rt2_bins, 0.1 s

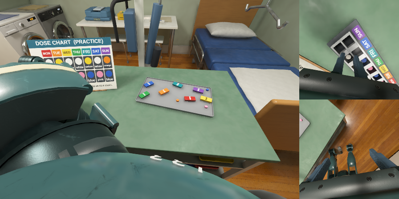R 375 -180 345, 0 0 -100, 0 -100 0, 110. L 68 663 39, 0 0 -100, -97 25 0, 25. Base. Head 45 47. Camera 86 56 497, 48 48 -73, 71 -71 0

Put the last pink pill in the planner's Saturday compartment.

0 128 128 128 128 128 128 0 128 128 129 128 128 128 186 128 128 128 128 128
